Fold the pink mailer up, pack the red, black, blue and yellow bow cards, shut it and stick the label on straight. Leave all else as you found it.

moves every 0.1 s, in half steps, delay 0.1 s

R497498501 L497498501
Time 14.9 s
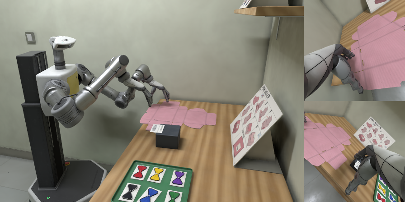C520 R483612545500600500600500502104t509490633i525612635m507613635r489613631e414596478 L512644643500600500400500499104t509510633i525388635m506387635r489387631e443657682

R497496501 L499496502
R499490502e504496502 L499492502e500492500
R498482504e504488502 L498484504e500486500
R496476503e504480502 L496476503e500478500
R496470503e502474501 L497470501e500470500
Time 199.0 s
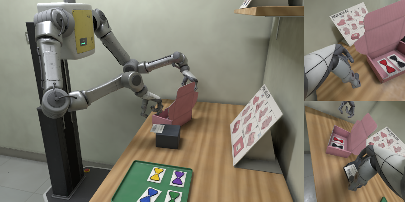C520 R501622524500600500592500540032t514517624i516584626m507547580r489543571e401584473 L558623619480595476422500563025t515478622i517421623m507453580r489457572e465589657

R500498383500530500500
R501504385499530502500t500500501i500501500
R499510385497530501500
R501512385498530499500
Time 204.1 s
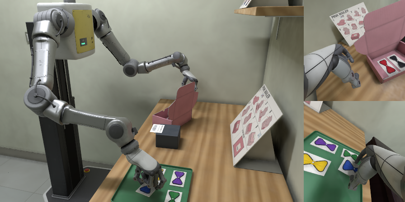C520 R499641427500600500589500455028t515519623i517580624m507547572r489544564e393578465 L558623619480595476422499563025t515478622i517421623m507453580r489457572e464589657

R489458608500476500500t501511498i502489497r500501498
R491460608502474501500t501512497i502488496m500501498r500501498
R491460608502474501500t501513497i501487496m500501498r500501498
R491460608502474501500t501513497r500501498
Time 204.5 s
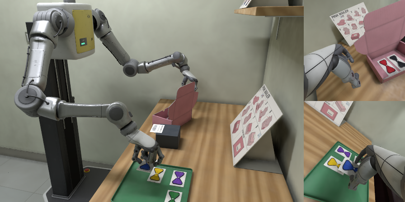C520 R497633448500600499596500471029t515519622i517581624m507548569r489545562e385579465 L558623619480595476422499563025t515478622i517421623m507453580r489457572e465589657

R490462610502474501500t501513497m500500499
R492464611502474501500t501513497m500500499
R492466611502474501500t501513497
R495468610502476501500t501513497
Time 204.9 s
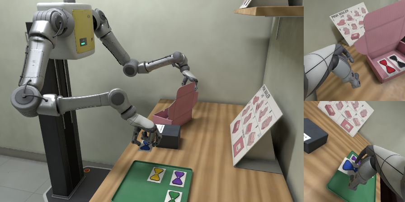C520 R496626470500600499599500488029t515519622i517581624m507549568r489546561e383579466 L558623619480595476422500563025t515478622i517421623m507453580r489457572e465589657

R496470613502476501500t501513497
R496474613502474501500t501513497
R497476611503474499500t501513497
R500478613503474499500t501513497
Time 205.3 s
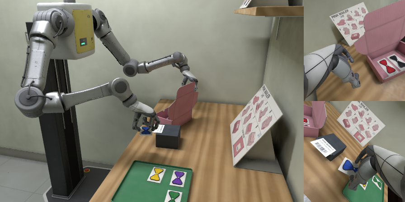C520 R495621492500600499600500505029t515519622i517581624m507549568r489546561e385581468 L558623619480595476422499563025t515478622i517421623m507453580r489457572e465589657

R502480614502474501500t501513497
R504484614500474500500t501513497
R507488613500476500500t501513497
R509494612502476501500
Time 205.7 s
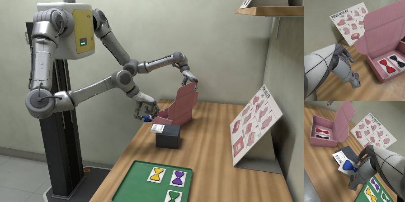C520 R496618515500600499597500523029t515519622i517581624m507549568r489546561e393585473 L558623619480595477422499563025t515478622i517421623m507453580r489457572e465589657

R512498612502474501500
R516504611502474501500
R522508609500476500500
R528512606500476500500
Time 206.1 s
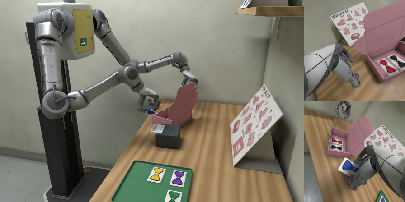C520 R499619537500600499592501540029t515519622i517581624m507549568r489546561e405589481 L558623619480595476422500563025t515478622i517421623m507453580r489457572e465589657

R533516604503476499500
R542520599503476499500
R548524595501474498500
R554524592500474500500
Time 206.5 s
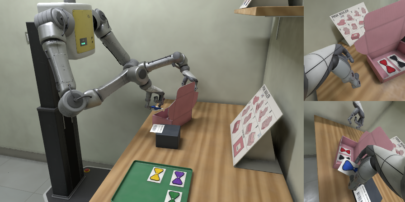C520 R508623558500600499583501555029t515519622i517581624m507549568r489546561e420590491 L558623619480595476422500563025t515478622i517421623m507453580r489457572e465589657

R560524588503476499500
R567524582503476499500
R571522580501476498500
R575518575501476498500
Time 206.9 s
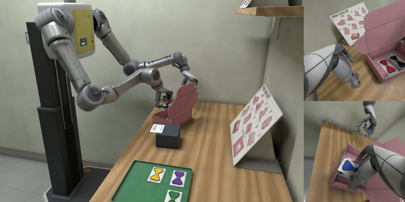C520 R521628576499600499572501569029t515519622i517581624m507549568r489546561e437586503 L558623619480595476422500563025t515478622i517421623m507453580r489457572e464589657

R578516574501476498500
R562510556501482498500
R531502528
R506498505
